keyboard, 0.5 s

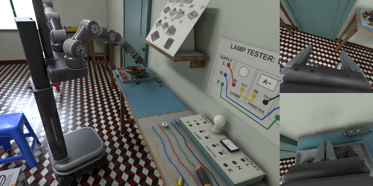R 77 515 1447, 67 70 23, 31 1 -95, 8. L -651 462 1638, 68 66 33, 42 2 -91, 94. Base. Camera 603, 2 49 87, 100 -5 0

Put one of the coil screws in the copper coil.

R> f16 x7
